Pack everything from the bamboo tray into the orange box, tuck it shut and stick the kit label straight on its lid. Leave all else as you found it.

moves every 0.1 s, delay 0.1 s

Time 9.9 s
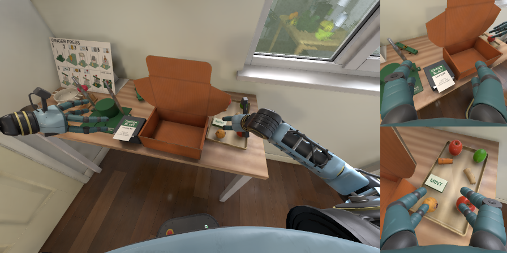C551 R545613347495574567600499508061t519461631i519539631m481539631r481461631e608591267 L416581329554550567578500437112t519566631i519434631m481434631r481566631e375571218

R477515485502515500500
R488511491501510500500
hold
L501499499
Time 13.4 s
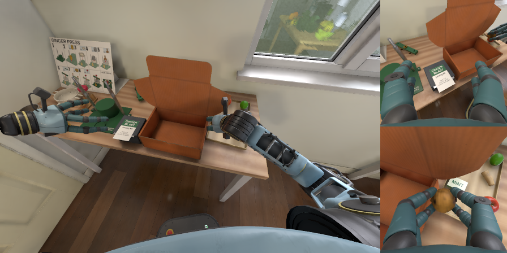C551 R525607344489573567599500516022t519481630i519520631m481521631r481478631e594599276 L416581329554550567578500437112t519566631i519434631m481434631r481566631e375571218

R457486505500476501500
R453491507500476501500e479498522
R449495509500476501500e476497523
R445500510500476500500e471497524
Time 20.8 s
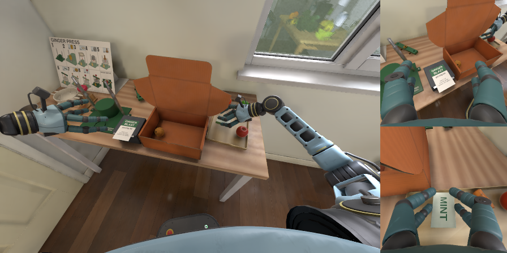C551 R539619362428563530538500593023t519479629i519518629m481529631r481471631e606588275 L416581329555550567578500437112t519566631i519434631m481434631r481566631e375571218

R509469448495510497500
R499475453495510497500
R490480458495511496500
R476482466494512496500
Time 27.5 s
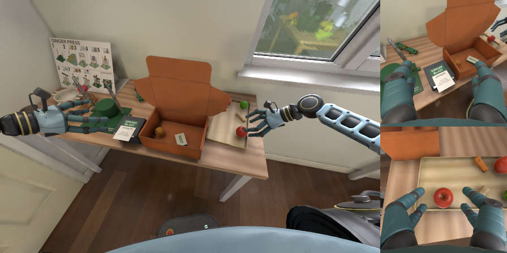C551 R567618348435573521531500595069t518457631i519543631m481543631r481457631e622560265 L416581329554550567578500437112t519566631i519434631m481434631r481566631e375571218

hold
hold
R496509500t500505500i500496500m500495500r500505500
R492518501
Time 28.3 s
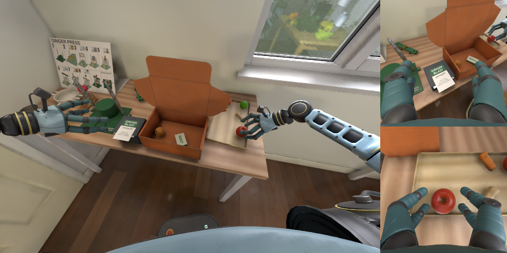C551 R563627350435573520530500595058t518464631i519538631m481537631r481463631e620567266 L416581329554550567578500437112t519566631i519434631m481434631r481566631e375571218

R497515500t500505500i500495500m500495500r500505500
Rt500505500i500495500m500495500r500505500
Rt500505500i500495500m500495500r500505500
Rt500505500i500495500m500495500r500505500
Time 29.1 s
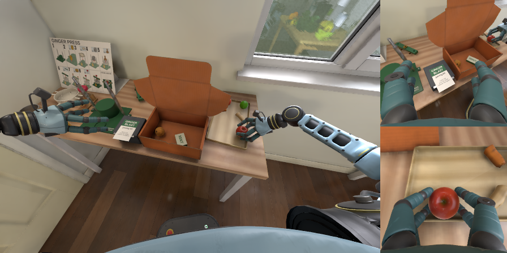C551 R562632350435573520530500595038t519474631i519528632m481530631r481471631e618572267 L416581329554550567578500437112t519566631i519434631m481434631r481566631e375571218

Rt500506498i500491497m500489497r500511497
Rt500509498i500489497m500487497r500514497
Ri500489497
Rm500488497r500513497
R496494497500499500500t500507498i500488497m500487497
R491486492500497500500m500486497r500513497
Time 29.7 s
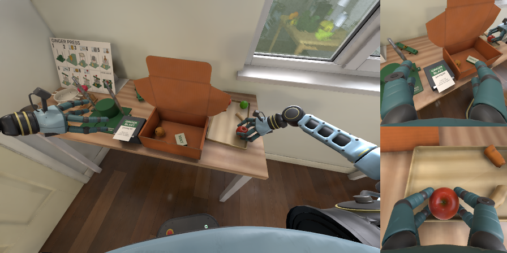C551 R562632350435573521530500595034t519475630i519526631m481528631r481473631e618572267 L416581329554550567578500437112t519566631i519434631m481434631r481566631e375571218

R480476486500495500500t500508498
R469468479500494500500i500487497r500514497
R458463474500493500500m500486497
R452462472500493501500t500509498i500485496m500484496r500516496
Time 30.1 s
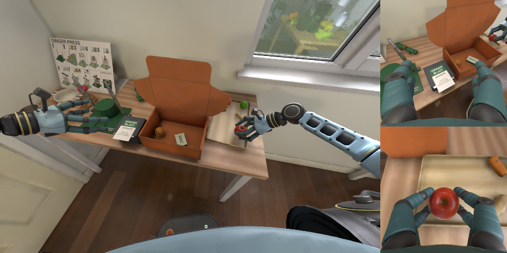C551 R556626346435573518526500597034t519476630i519526631m481528631r481473631e619568266 L416581329554550567578500437112t519566631i519434631m481434631r481566631e375571218

R448463473500493501500t500510498m500483496r500517496
R445465476500494501500
R442468482500494501500i500484496
R439471488500495501500i500484495
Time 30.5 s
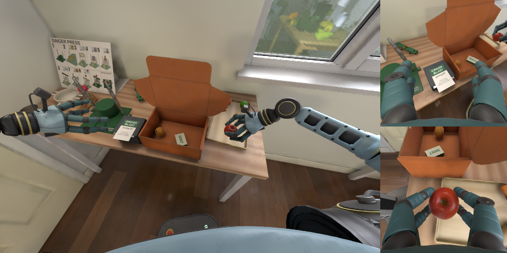C551 R539614337433574513518500598033t519476630i519526631m481528631r481474631e620566268 L416581329554550567578500437112t519566631i519434631m481434631r481566631e375571218

R436477496500495501500
R434483504
R434492511500497500500
R435501515500497500500
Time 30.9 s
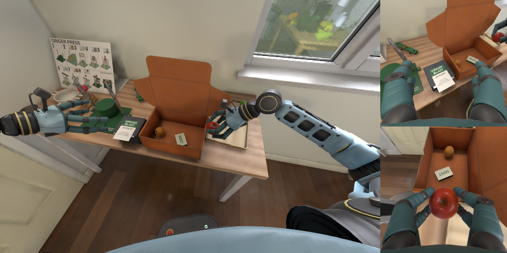C551 R518605335433573509513500599032t519476630i519525631m481527631r481474631e610578278 L416581329554550567578500437112t519566631i519434631m481434631r481566631e375571218

R436512516501497500500
R439522516501496501500
R443532513501496501500
R447539509501495501500
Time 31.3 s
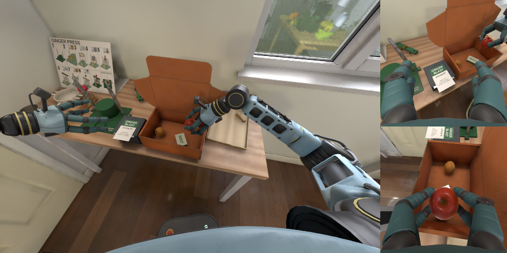C551 R496608340432574506509500600032t519477630i519525631m481527631r481474631e592587291 L416581329554550567578500437112t519566631i519434631m481434631r481566631e375571218

R453544506501495500500
R459547503501494500500e463513507
R469544501501495500500
R480536500501496500500
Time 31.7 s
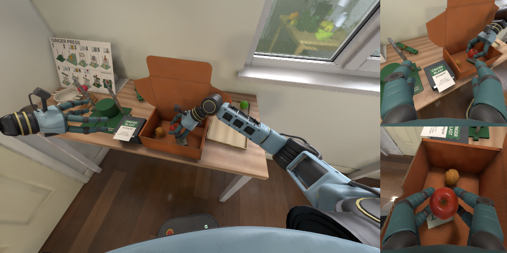C551 R477624343432573501501500600032t519477630i519525631m481527631r481474631e574593296 L416581329554550567578500437112t519566631i519434631m481434631r481566631e376571218

R490525499
R497514499
R500506499500500501500
hold
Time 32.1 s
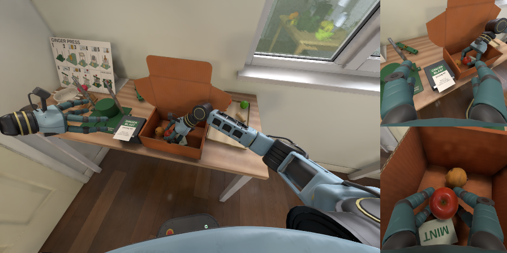C551 R473631343432574499498500600032t519477630i519525631m481527631r481474631e571594296 L416581329554550567578500437112t519566631i519434631m481434631r481566631e376571218

hold
R501500499500500500500
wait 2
R502499499
R503499500
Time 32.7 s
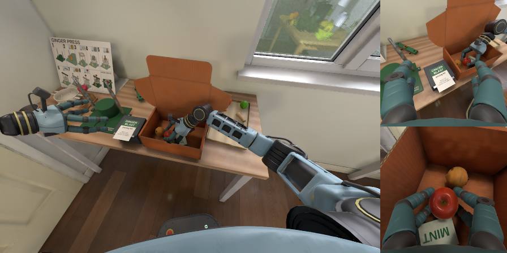C551 R473632343432573499498500600032t519477630i519525631m481527631r481474631e571594296 L416581329554550567578500437112t519566631i519434631m481434631r481566631e376571218

hold
hold
Ri500486496r500516495
hold
hold
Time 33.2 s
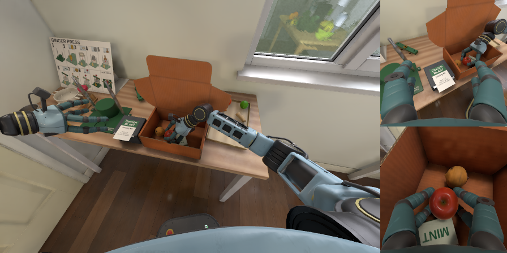C551 R473632343432573499498500600032t519477630i519525631m481527631r481474631e571594296 L416581329554550567578500437112t519566631i519434631m481434631r481566631e376571218

R501499499t500504499i500493498m500492498r500508498
R502496499t500499500i500499500m500499500r500499500
R506487499500502500500t500498500i500502500m500502500r500498500
R511476499501505501500t500496500i500504500m500504500r500496500
R523465500501510502500t500489500i500511500m500511500r500490500
R535457500501513502500t500486500i500513500m500514500r500487500
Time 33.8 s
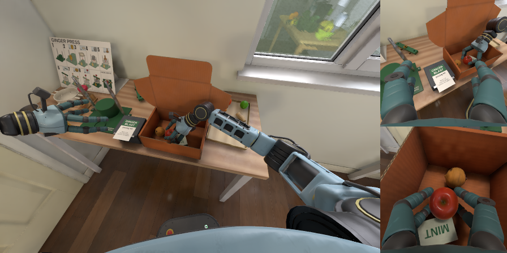C551 R475629343432573501501500600037t519474631i519527631m481529631r481471631e573594296 L416581329555550567578500437112t519566631i519434631m481434631r481566631e376571218

R547456498501516503500t500490500i500510500m500509500r500491500
R554458497501517503500i500505500m500503500r500496500
R558464494502518503500
R560469491502518503500
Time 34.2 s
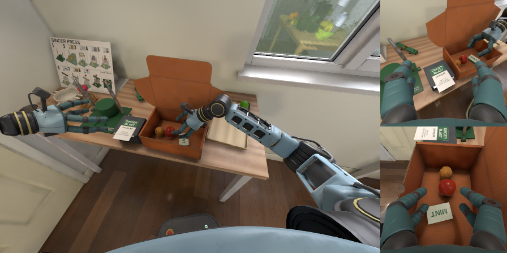C551 R488614343431571514518498598060t519462631i519538631m481540631r481461631e588590292 L416581329555550567578500437112t519566631i519434631m481434631r481566631e376571218

R563475488501518503500e557472463
R565481485501518503500e558462457
R566487484501518503500
R566493486501518503500
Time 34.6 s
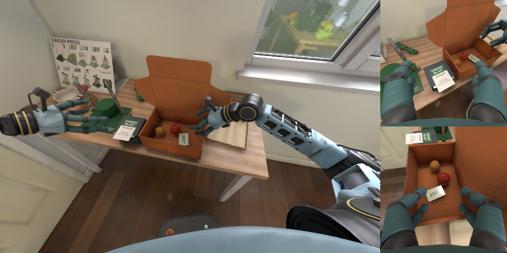C551 R509605341433568530539497592061t519461631i519538631m481539631r481461631e607582280 L416581329555550567578500437112t519566631i519434631m481434631r481566631e375571218

R566499492502517503500
R565504499501517502500
R562508511502516502500
R559512522501516502500
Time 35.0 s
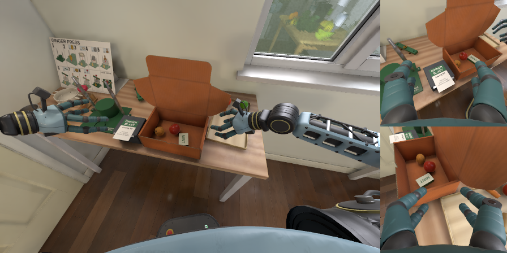C551 R532604338439565545558498581061t519461631i519538631m481539631r481461631e622556264 L416581329555550567578500437112t519566631i519434631m481434631r481566631e375571218

R555515533502515502500
R551518540501515502500
R547519545501514502500
R543520548501513501500
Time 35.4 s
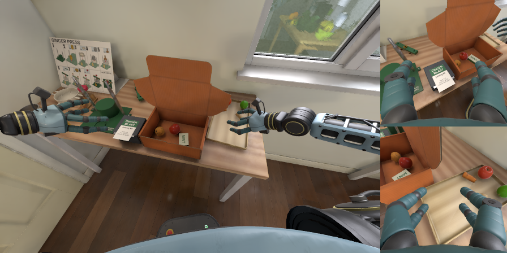C551 R551609348446563557572499570061t519461631i519538631m481539631r481461631e623544262 L416581329554550567578500437112t519566631i519434631m481434631r481566631e375571218

R539521551502513501500
R535522551502513501500
R527521545501512501500
R519519536501510501500
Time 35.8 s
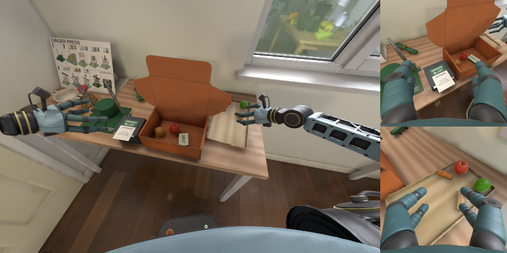C551 R564615366454560565581499558061t519461631i519538631m481539631r481461631e622560264 L416581329554550567578500437112t519566631i519434631m481434631r481566631e375571218

R510513522501507501500
hold
hold
hold
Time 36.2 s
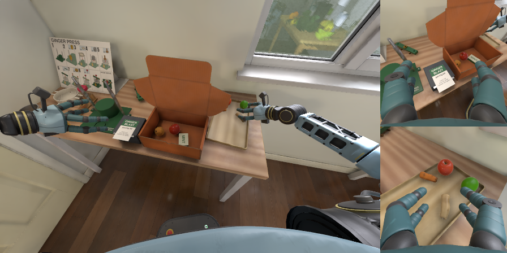C551 R569621375459559569586500551061t519461631i519538631m481539631r481461631e618571267 L416581329554550567578500437112t519566631i519434631m481434631r481566631e375571218

hold
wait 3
R499499499
hold
hold
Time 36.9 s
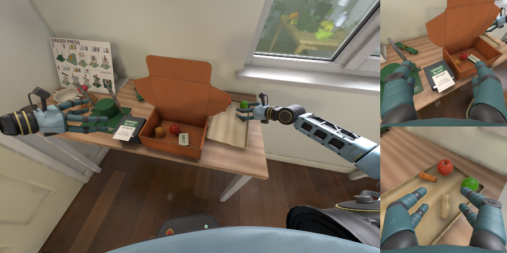C551 R569621376459559569586500551061t519461631i519538631m481539631r481461631e618571267 L416581329554550567578500437112t519566631i519434631m481434631r481566631e375571218

hold
R499502502t500505500i500495500m500495500r500505500
R498506504500499500500
R497510507t500505500i500495500m500495500r500505500
R497513509t500505500i500495500m500495500r500505500
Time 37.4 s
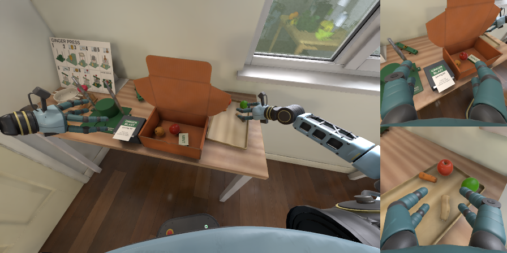C551 R569621376459559569586500551055t519465631i519536631m481536631r481464631e617573268 L416581329554550567578500437112t519566631i519434631m481434631r481566631e375571218

R497514510500499500500t500505500i500495500m500495500r500505500
R497514509t500505500i500495500m500495500r500505500
R497513507500499500500t500504500i500495500m500495500r500505500e492509508
R498513504t500505500i500495500m500495500r500505500
